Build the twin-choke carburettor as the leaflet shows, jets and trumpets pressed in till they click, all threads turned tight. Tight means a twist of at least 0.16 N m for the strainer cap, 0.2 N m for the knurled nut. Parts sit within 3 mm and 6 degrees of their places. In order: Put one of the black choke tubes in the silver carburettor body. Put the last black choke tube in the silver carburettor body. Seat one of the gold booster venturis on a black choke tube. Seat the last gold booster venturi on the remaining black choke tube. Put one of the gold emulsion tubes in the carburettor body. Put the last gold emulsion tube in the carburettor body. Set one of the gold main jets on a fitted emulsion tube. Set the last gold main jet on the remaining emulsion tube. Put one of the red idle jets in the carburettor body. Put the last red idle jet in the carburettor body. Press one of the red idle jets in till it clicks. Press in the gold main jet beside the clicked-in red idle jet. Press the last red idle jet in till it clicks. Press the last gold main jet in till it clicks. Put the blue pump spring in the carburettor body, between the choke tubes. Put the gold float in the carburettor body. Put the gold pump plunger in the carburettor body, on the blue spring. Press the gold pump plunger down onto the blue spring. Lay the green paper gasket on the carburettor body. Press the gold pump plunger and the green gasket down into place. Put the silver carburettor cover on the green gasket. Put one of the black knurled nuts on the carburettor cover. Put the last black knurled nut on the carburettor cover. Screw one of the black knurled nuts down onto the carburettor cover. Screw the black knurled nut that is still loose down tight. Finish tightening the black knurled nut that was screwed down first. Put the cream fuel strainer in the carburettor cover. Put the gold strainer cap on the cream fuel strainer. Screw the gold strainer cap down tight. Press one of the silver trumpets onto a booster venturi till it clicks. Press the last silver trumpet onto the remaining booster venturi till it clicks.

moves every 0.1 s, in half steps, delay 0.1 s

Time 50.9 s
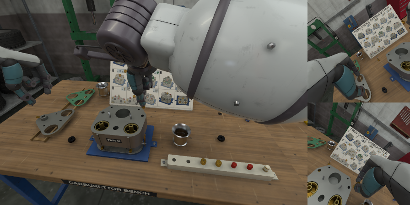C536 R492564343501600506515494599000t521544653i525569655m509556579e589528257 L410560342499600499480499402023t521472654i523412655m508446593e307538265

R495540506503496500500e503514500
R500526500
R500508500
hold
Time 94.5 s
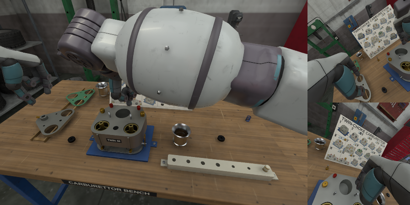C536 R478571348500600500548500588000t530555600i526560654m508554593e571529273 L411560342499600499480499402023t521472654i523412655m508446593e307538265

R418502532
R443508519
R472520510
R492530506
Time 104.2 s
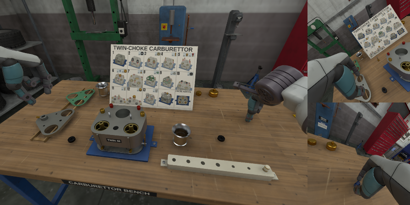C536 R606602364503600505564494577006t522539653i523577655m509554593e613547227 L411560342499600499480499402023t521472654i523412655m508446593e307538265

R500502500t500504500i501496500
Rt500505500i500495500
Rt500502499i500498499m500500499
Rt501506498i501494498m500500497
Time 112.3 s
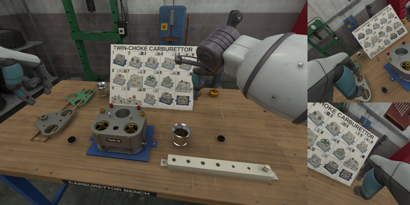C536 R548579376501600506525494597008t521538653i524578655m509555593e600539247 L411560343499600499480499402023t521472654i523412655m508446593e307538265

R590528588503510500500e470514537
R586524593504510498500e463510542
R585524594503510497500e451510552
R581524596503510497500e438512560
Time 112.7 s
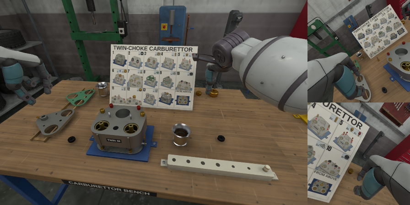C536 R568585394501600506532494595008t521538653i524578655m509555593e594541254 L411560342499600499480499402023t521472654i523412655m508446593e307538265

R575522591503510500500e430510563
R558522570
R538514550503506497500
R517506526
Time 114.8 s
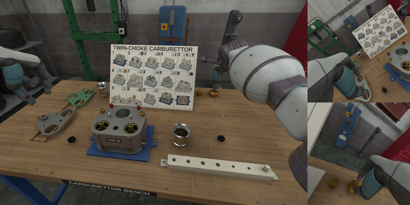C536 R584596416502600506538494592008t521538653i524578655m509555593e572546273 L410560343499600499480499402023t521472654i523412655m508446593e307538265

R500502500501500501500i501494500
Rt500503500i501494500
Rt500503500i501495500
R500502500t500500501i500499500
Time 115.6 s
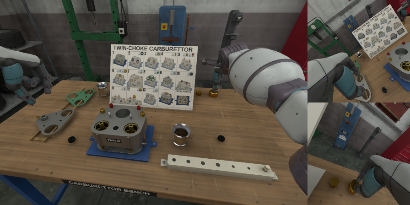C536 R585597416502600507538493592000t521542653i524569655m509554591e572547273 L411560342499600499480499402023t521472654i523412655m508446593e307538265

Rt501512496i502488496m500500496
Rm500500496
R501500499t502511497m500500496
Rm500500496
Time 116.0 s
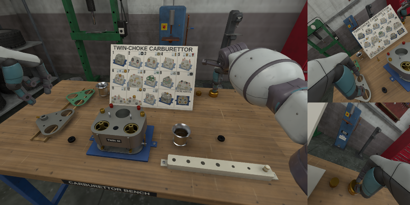C536 R585597416502600507538493592000t521543653i524569655m509554586e572547273 L411560342499600499480499402023t521472654i523412655m508446593e307538265

hold
Rm500500496
hold
hold
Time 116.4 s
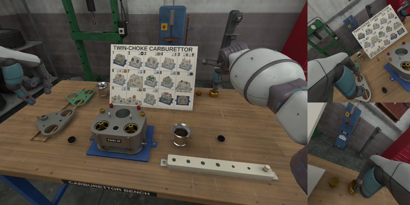C536 R585597416502600507538493592000t521542653i525569655m509554581e573547273 L411560342499600499480499402023t521472654i523412655m508446593e307538265

R500482500t502514496i502487496m500501498
R497464495500498500500
R486454474500496500500e538474472
R472456451500494500500i502486495
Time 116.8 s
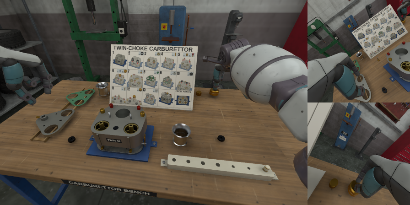C536 R584593415502600507537493592000t521543653i524569655m509555579e573546272 L411560343499600499480499402023t521472654i523412655m508446593e307538265

R457458425500492500500
R441464407500492500500
R431466401499492501500e574484429
R424468402497490503500e560482436
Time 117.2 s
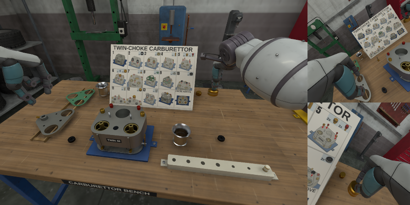C536 R574584399503600508533491594000t521543653i524569655m509555579e589542259 L411560342500600499480499402023t521472654i523412655m508446593e307538265

R418468406496490502500e544484451
R414470410496490502500e534486458
R409468416499490501500e524482470
R408468420499492501500
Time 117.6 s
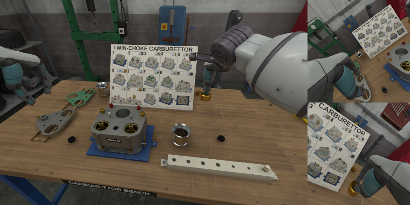C536 R557578379502600508526492596000t521543653i524569655m509555579e599539248 L411560342500600499480499402023t521472654i523412655m508446593e307538265

R401466425496492502500
R397466432496490502500
R393468440497490500500e489480512
R391468445497490500500e483474519
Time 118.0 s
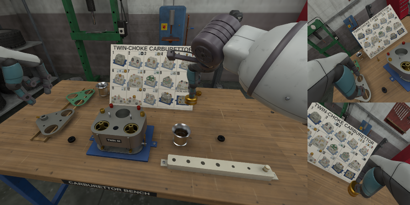C536 R536571364501600508520492598000t521543653i524569655m509555579e602536244 L411560342499600499480499402023t521472654i523412655m508446593e307538265

R388466448497490500500e476474527
R388466454499492501500t504513496e472478531
R402474463499492501500e472484531
R416478474499494501500e469482531
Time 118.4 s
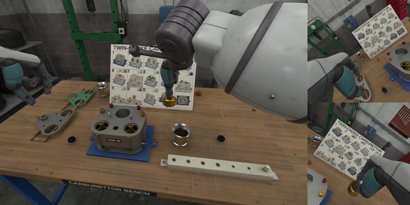C536 R513564354501600508514492599000t521543653i524569655m509555579e597531249 L411560342499600499480499402023t521472654i523412655m508446593e307538265

R414482479497494500500e458480541
R397480483499492501500e450476547
R384488485499492501500
R383494490500492500500
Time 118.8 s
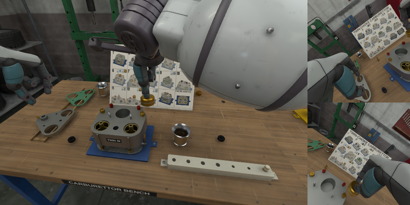C536 R493560350500600507509493599000t521543653i524569655m509555579e589527257 L411560342499600499480499402023t521472654i523412655m508446593e307538265

R402510493500492500500
R432526495500492500500e461506532
R464538498500494500500e480510517
R484542499500496500500e493516507
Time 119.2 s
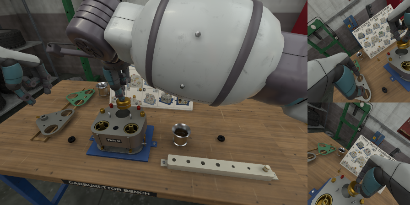C536 R474563348500600507503493600000t521543653i524569655m509555579e578527267 L410560342499600499480499402023t521472654i523412655m508446593e307538265

R496528499
hold
hold
hold
R500502500506500503500
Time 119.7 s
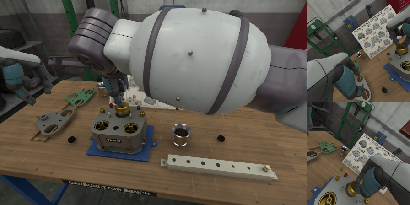C536 R473568348500600507502493600000t521543653i524569655m509555579e577529268 L411560342499600499480499402023t521472654i523412655m508446593e307538265

R499506499512500505500
R500508497514500505500
R500506497513500504500
R500508497
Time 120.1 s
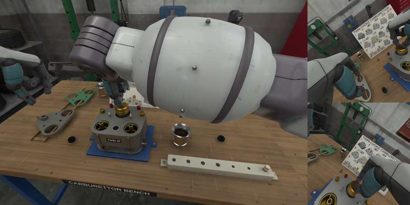C536 R473569348498599514502486599000t521543653i524569655m509555579e579531267 L411560342499600499480499402023t521472654i523412655m508446593e307538265

R500512500
R500512500
R500510500
hold
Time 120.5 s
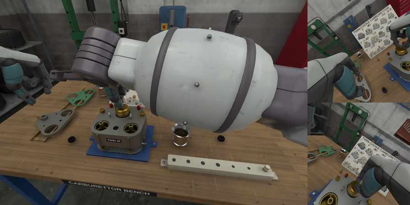C536 R473571348497599517503484599000t521543653i524569655m509555579e580533267 L411560342499600499480499402023t521472654i523412655m508446593e307538265

R500502500
hold
hold
R500514500
R500528500t503510497i502490496
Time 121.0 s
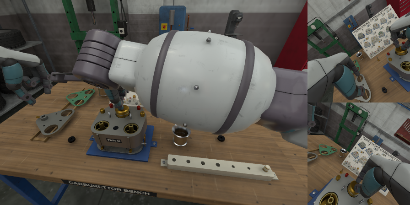C536 R473572348497599517503484599000t521543653i524569655m509555579e580533267 L411560342499600499480499402023t521472654i523412655m508446593e307538265

R500534500t501503499i501497499e504510498
R500530500t500499500i500501500e500506500
R500516500e500506500
Rt500499500i499501500
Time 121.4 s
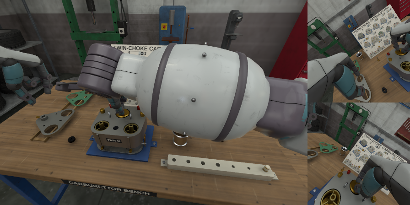C536 R473578348497599517503484599000t521542653i525570655m509555579e580536267 L411560342499600499480499402023t521472654i523412655m508446593e307538265

hold
Rt500497500i499505500m500499503
Rt500496500i499507499m500500505
Ri499506500m500497507
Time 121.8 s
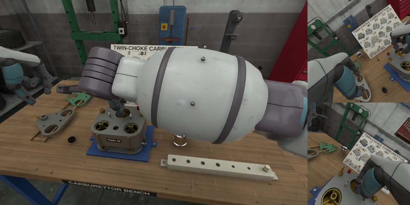C536 R473578348497599517503484599002t521541653i524571655m509555579e580536267 L411560342499600499480499402023t521472654i523412655m508446593e307538265

R500496500t500500501i500502500m500499508 L503502503t500496500i500504500
R500474500t500497500i499504500m500500505 L518512513501498499500t500493500i500507500
R503450500499500499500t500494501i499506500m499501505 L536526529501496499500t500493500
R514440496496500499500t500490500i499510500 L558544546503494500500t500494500i501507500
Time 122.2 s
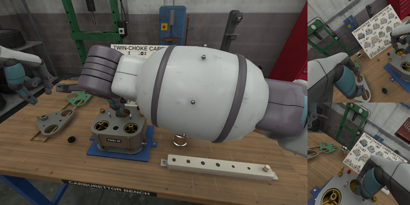C536 R473577348497599516503484599007t521538653i524577655m509553588e580536267 L412561343500600499481499402018t521469654i523415655m508446593e308538266

R532448491493500499500t500491500i499509500m500500503e520466480 L573554560506494500500t500495500i501505500
R568464481493500499500t500495500m500500503e544478459 L583562566506494500500t500499499i500503499
R597476469493500499500e570494437 L586560566506492500500t500495498i501507498m500500498
R617482459493500499500e583500419 L587560564506492500500t500500499i500501500m500500499
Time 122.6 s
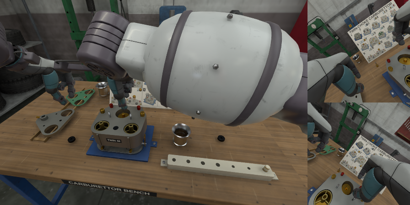C536 R480566346498599513502487599022t521528653i522587655m509554592e584530262 L426572355500600501485501401008t522463653i524422655m508446593e320542278

R621484458490500499500e579500415 L586560563506492500500t500496499i500504499m500500499
R621484458490500499500e577500408 L580560563507492498500t501493499i501506499m500500497
R619486459490500499500e570500407 L573560560507492498500t501490498i502510497m500500496
R617484459491500498500e564504407 L554552545
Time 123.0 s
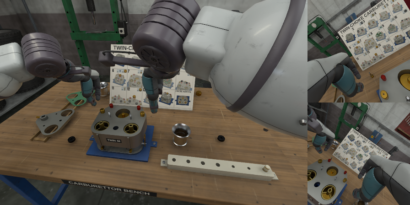C536 R505562337499600507502493600023t521528653i522588655m508554593e601530244 L444584368500600504491504400002t522459652i524427654m508446591e336547291

R611486460491500498500e552506415 L533542524504496498500t499505502i499493502m500500503
R587488468493500499500e540502431 L512522511i498490503
R560490478 Lm500500503
R528496490496500499500 Lm500500501
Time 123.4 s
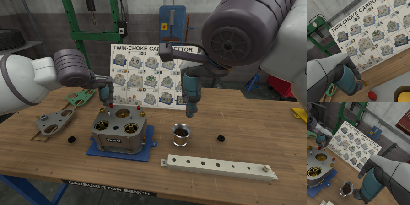C536 R528560328499600502502498600023t521528653i522588655m508554593e612531226 L452593375501600506494506400001t522457653i524426654m508446591e344551296

R510500498 Lm500500501
Lt500501500
R499500501
hold
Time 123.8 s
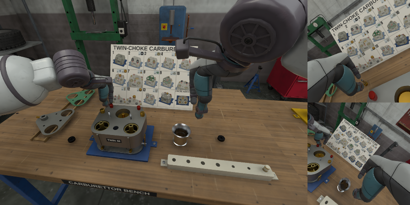C536 R532559327500600500502500600023t521528653i522588655m508554593e614531223 L452593375501600507494507400005t521460653i524424655m508446593e344551296

hold
L502510510
L503522521500500503500
L502532515
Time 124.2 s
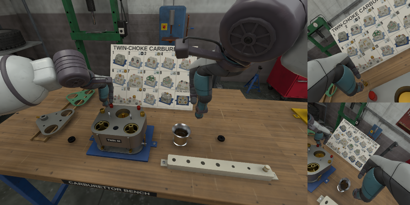C536 R531559327500600500502500600023t521528653i522588655m508554593e614531223 L452593376501600507494507400006t521461653i524424655m508446593e344552296

L502534504t500498500i500502500e504510501
L500524500t500495500i501505500e499506499
hold
L500502500t500495500i501505500
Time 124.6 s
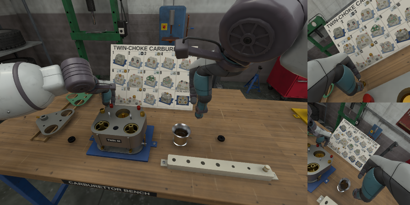C536 R531559327500600500502500600023t521528653i522588655m508554593e614531224 L452600378500600507494507400003t521459653i524425655m508446593e346554296

L500502500t500496500i500505500
Lt500496500i500505500
L500502500t500498499i500502499
Lt500494498i501506498m500500498
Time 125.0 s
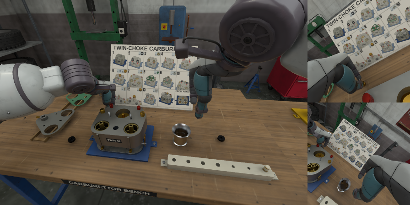C536 R531559327500600500502500600023t521528653i522588655m508554593e614531223 L452600378500600507494507400000t521455654i524430656m508446593e346554296

Lt501490496i502510496m500501496
Lt501489497i502512496
Lt501489497i502512496m500500496
L500496500m500500496
